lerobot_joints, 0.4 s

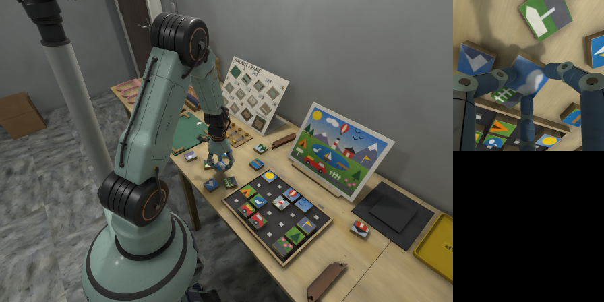R joints -31 29 124 -10 21 37, 329 207 66, 1 0 -100, 100 4 1, 43, tips 0 -26 146, 28 14 147, -28 14 146. Torso joints 295. Base. Camera 0 -418 805, 36 63 -69, 85 -53 -4
{"j1.pos": -30.7, "j2.pos": 29.4, "j3.pos": 124.3, "j4.pos": -9.6, "j5.pos": 20.6, "j6.pos": 36.9, "grip.pos": 30, "thumb_x.pos": 0.0, "thumb_y.pos": -26.1, "thumb_z.pos": 145.5, "index_x.pos": 27.8, "index_y.pos": 13.8, "index_z.pos": 146.7, "middle_x.pos": -28.1, "middle_y.pos": 13.6, "middle_z.pos": 146.4, "t1.pos": 294.9, "forward.pos": 0.0, "left.pos": 0.0, "turn_left.pos": 0.0}

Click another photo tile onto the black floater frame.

{"j1.pos": -25.5, "j2.pos": 28.6, "j3.pos": 123.1, "j4.pos": -7.4, "j5.pos": 22.2, "j6.pos": 29.2, "grip.pos": 20, "thumb_x.pos": 0.0, "thumb_y.pos": -21.9, "thumb_z.pos": 144.3, "index_x.pos": 15.5, "index_y.pos": 9.4, "index_z.pos": 142.9, "middle_x.pos": -15.1, "middle_y.pos": 8.7, "middle_z.pos": 142.2, "t1.pos": 294.9, "forward.pos": 0.0, "left.pos": -0.1, "turn_left.pos": 0.0}
